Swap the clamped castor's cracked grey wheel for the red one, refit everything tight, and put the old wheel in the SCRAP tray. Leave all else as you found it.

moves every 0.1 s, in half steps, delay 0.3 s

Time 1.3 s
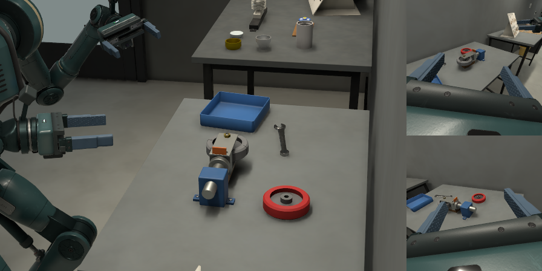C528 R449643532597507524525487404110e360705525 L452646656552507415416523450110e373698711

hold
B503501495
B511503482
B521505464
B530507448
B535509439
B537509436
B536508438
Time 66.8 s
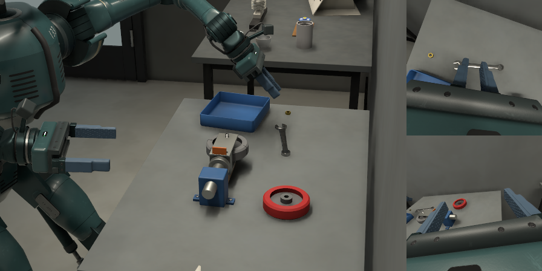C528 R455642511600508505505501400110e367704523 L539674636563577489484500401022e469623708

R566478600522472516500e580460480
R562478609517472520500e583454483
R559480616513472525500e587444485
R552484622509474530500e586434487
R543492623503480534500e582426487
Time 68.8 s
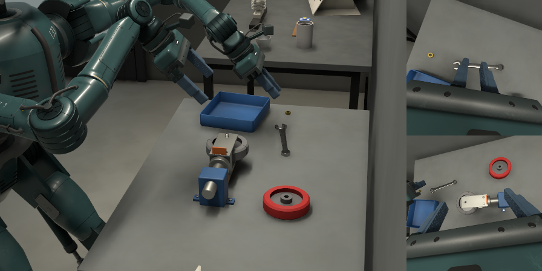C528 R496644580567574497488507401110e429635519 L539674636563577489483500401022e469623708

R503498493
R501498498500502500500
hold
hold
R497520503500500500460
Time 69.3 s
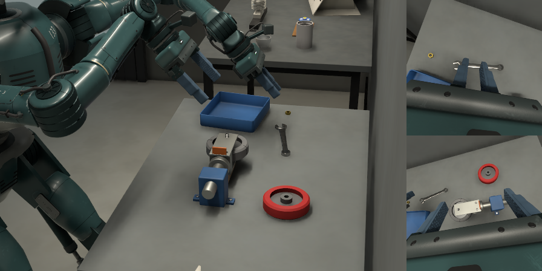C528 R498643576566573485478500403110e429627521 L539674636563577489483500401022e469623708

R492544503500500500460
R493570501500500500460
R493588501500498500460
R498592499500500500460
R503582499500500500460
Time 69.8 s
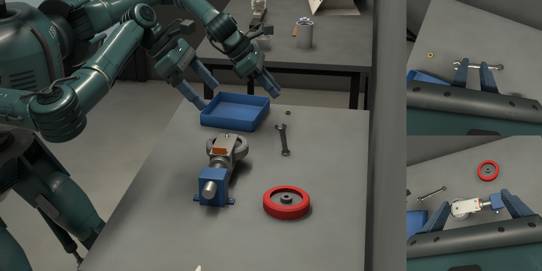C528 R497650576566573485477500403094e429629520 L539674636563577489483500401022e469623708

R507558499500500500460
R507534499500500500460
R504514500
hold
R500500500
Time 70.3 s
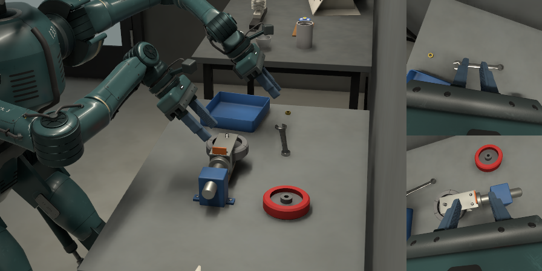C528 R498670576567573485477500403049e428641518 L539674636563577489483500401022e469623708

hold
R503500499
R512506497
R521514496
R523522497
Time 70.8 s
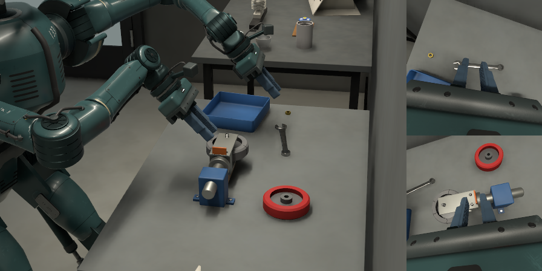C528 R498671576567573485477500403022e428642518 L539674636563577489483500401022e469623708

R521526496
R514526497
R505524498
R500522500
R500518500
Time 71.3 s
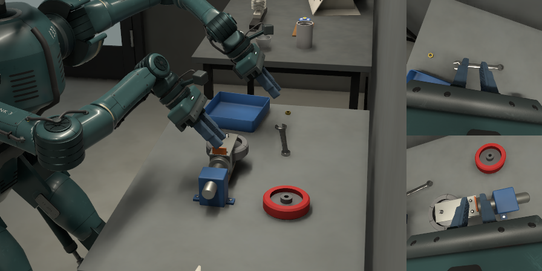C528 R503676575566573485477500403022e428644519 L539674636563577489483500401022e469623708

R500510500
hold
hold
R500500500500500500477
hold
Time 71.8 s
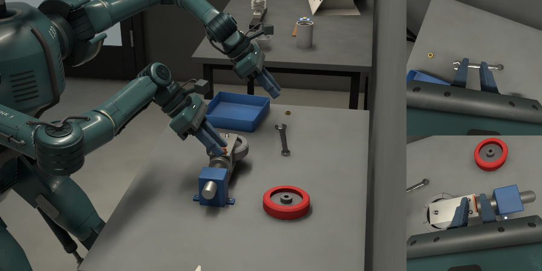C528 R504680575566573485477500403022e428646520 L539674636563577489483500401022e469623708

hold
hold
R500500500
hold
hold
hold
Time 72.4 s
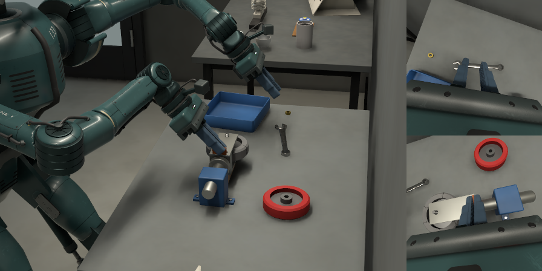C528 R504680575566573485477500403003e428646520 L539674636563577489483500401022e469623708

R500490500
R500478500
R500470500
R499470497
R490468483
R478466465500498500500
R462476440500494500500
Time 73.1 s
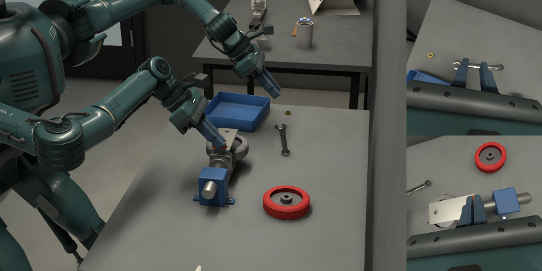C528 R503676575566573485477500403003e428645520 L539674636563577489483500401022e469623708

R450490422500494500500
R444504411500494500500
R443514410502494501500
R444522411502494501500
R446526412500494500500e405508431
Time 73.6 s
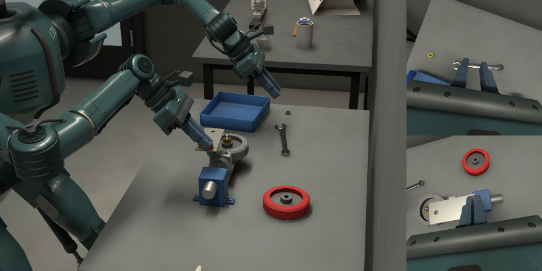C528 R495670561567573487481500402003e420642507 L539674636563577489483500401022e469623708

R447532415500494500500e401508441
R447540416500494500500e397510450
R449552422500494500500e397516461
R454560428e404514470
R466568447500498500500
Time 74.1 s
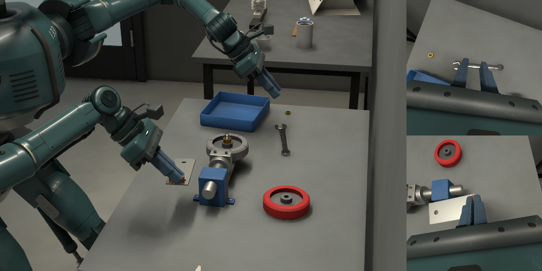C528 R480677537567573491487500401003e396645487 L539674636563577489483500401022e469623708

R477570466500498500500
R487558484
R496540494
R500526500
R499516502
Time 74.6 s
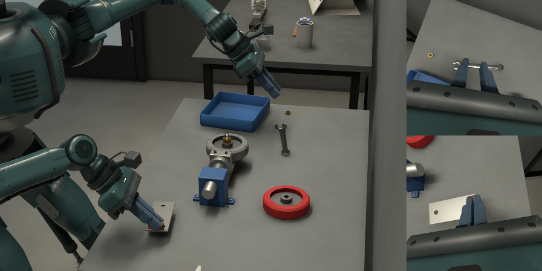C528 R471695522568573493490499400003e374650481 L539674636563577489483500401022e469623708

R500508500
hold
hold
R500502500
R500500500500500500519
hold
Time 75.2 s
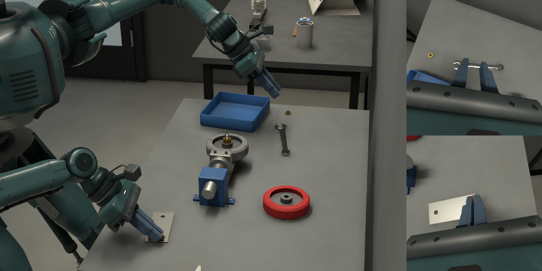C528 R471699522568573493490500400003e373653481 L539674636563577489483500401022e469623708

hold
hold
R501496498
R500478500
R501456503
R503442512500498500500e514472497
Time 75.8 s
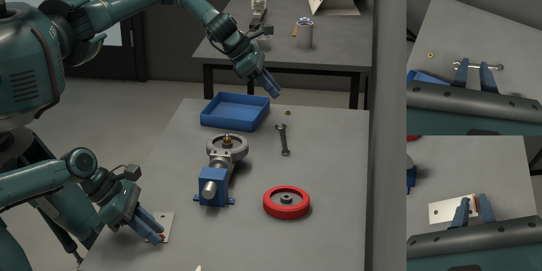C528 R471700522568573493490500400022e373653481 L539674636563577489483500401022e469623708

R511436526500496500511
R522440551500492500500
R530448572500488500500
R536458585500486500500
R539468588500486500500e583490531
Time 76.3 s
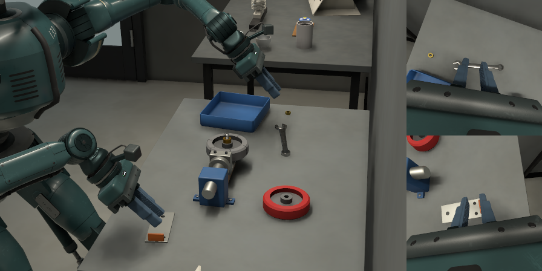C528 R472688525568573494492500400025e376648481 L539674636563577489483500401022e469623708

R540476591501488498500e584488538
R539482593501486498500
R539486593501486498500
R541488593501486498500
R541490593501486498500
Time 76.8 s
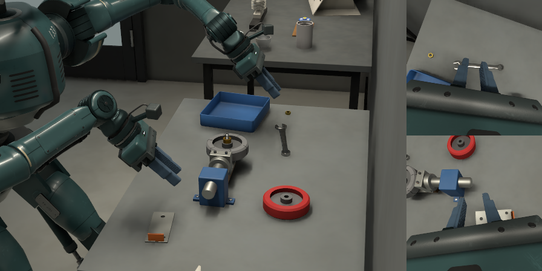C528 R481677547568573502503500400033e396646488 L539674636563577489484500401022e469623708

R541492593502486496500
R541494592502486496500
R541496592502486496500e555494565
R541496587500488496500
R539498577500488496500
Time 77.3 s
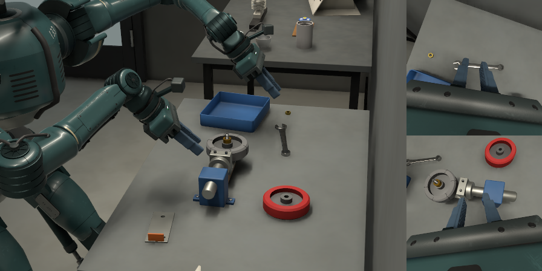C528 R492674572569572511516500401033e415646502 L539674636563577489484500401022e469623708

R530500556501492498500
R522500535501494498500
R511500515
hold
R500500500
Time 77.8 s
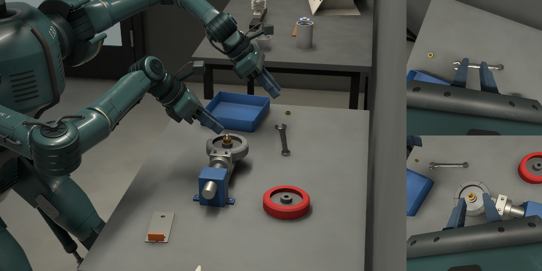C528 R502674593569570519527499404033e427645518 L539674636563577489484500401022e469623708

hold
R502502501
R510508502
R519514506
R520520509502502501500
R517524507
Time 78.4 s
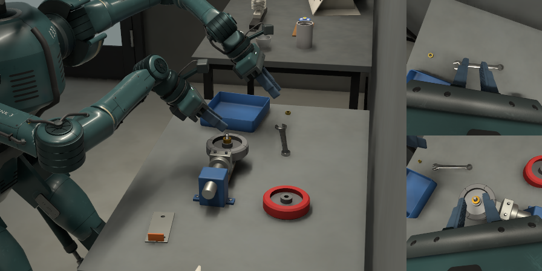C528 R504674595569569520528499404033e428645520 L539674636563577489483500401022e469623708

R510524502
R504524502
R502522501
R500518500
R500510500
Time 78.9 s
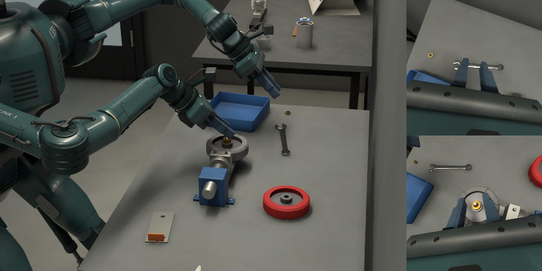C528 R508680597569570520527500404033e429648523 L539674636563577489483500401022e469623708

hold
hold
R500500500500500500467
hold
hold
hold
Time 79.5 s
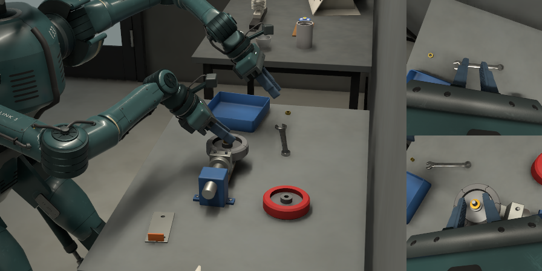C528 R508683597569570520527500404033e429650524 L539674636563577489483500401022e469623708

hold
hold
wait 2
R500486500
R500470500
R500462500
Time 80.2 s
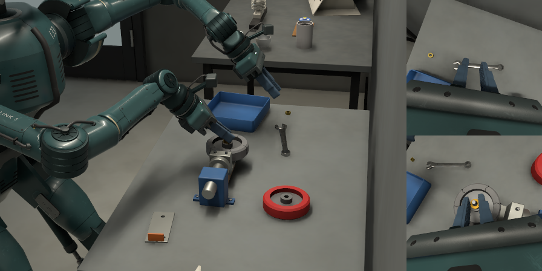C528 R508683597569569520527500404017e429650524 L539674636563577489483500401022e469623708

R502460496
R503460477500502500500
R507462453500504500500
R511474424500508500500
R513488403502510501500e471488446
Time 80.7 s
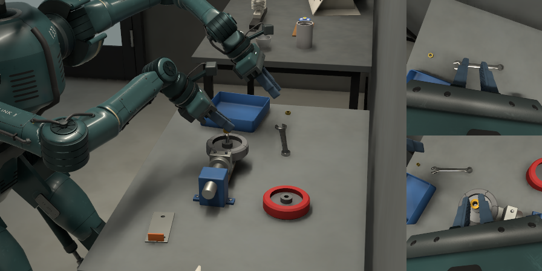C528 R508675596569570519527500404017e429647523 L539674636563577489483500401022e469623708

R515500393500510500500
R513508393499510502500 L498498499500500500515
R513514393499510502500 L492490494500502500500
R515518393500510500500 L483478484500504500500
R515524393500510500500 L465476465500510500500
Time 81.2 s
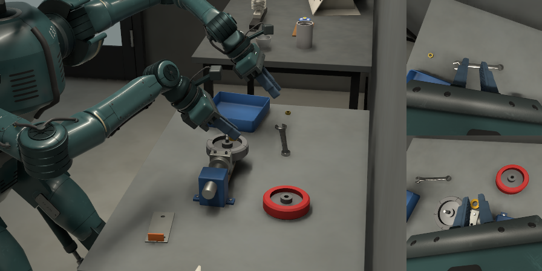C528 R511671573570570514519501402017e423643512 L539674636563577489483500401023e469623708

R514530395500510500500 L447480447501516503500e506486492
R513534397501510498500 L435488438501520503500e509482484
R512540401499508497500 L431494432499522502500e510480481
R512550405498508499500 L430500429499522502500
R511556413500508500500 L428506428500522500500
